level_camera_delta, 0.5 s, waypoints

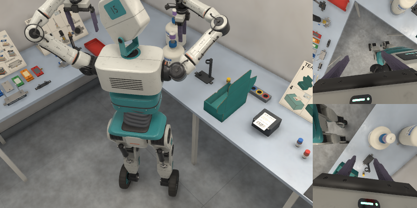R 79 1040 1469, 1 100 0, 33 0 94, 70. L -463 865 1352, 0 100 0, 98 0 -20, 128. Base. Camera 1413, -6 75 66, 100 8 0

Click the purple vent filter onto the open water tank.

done
